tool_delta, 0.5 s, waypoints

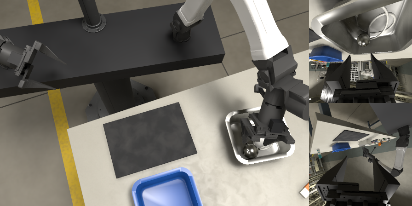R -292 712 376, 87 40 -28, 42 -33 85, 75. L 267 780 198, -11 74 -67, 99 10 -6, 58. Camera 871, -2 93 37, 100 2 0

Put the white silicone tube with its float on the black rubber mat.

R500500500 L512515534497512499500
